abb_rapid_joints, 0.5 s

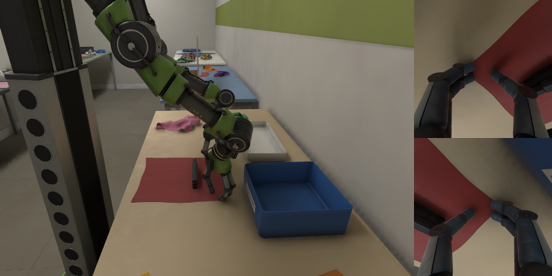R joints -12 28 25 26 -85 33, 472 -91 17, 0 0 -100, 85 -53 0, 27, tips 0 -23 146, 12 21 146, -12 21 146. L joints -2 6 58 34 -88 51, 416 151 17, 0 0 -100, -52 -85 0, 27, tips 0 23 145, 12 -22 146, -12 -21 146. Torso joints 828. Base. Camera 567 -796 524, -17 90 -40, 98 18 0
T_ROB_R: MoveAbsJ [-11.5,27.8,25.5,26.3,-85.1,33.3], vmax, fine, tool0;
T_ROB_R: g_MoveTo 27.3;
T_ROB_R: Set_thumb [0.0,-23.0,145.5];
T_ROB_R: Set_index [11.5,21.5,146.4];
T_ROB_R: Set_middle [-11.5,21.5,146.4];
T_ROB_L: MoveAbsJ [-1.6,6.3,58.4,33.8,-87.8,51.4], vmax, fine, tool0;
T_ROB_L: g_MoveTo 27.0;
T_ROB_L: Set_thumb [0.0,22.5,145.4];
T_ROB_L: Set_index [11.5,-21.7,146.2];
T_ROB_L: Set_middle [-11.5,-21.4,146.2];
Set_torso [827.7];
Set_base [0.0,0.0,0.0];

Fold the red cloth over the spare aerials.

T_ROB_R: MoveAbsJ [-11.6,27.6,25.5,26.3,-84.9,33.5], vmax, fine, tool0;
T_ROB_R: g_MoveTo 19.6;
T_ROB_R: Set_thumb [0.0,-17.9,145.4];
T_ROB_R: Set_index [11.5,17.7,146.2];
T_ROB_R: Set_middle [-11.5,17.7,146.2];
T_ROB_L: MoveAbsJ [-1.8,6.5,57.7,33.8,-87.4,51.4], vmax, fine, tool0;
T_ROB_L: g_MoveTo 20.2;
T_ROB_L: Set_thumb [0.0,19.0,145.2];
T_ROB_L: Set_index [11.5,-17.3,146.4];
T_ROB_L: Set_middle [-11.5,-17.1,146.3];
Set_torso [826.7];
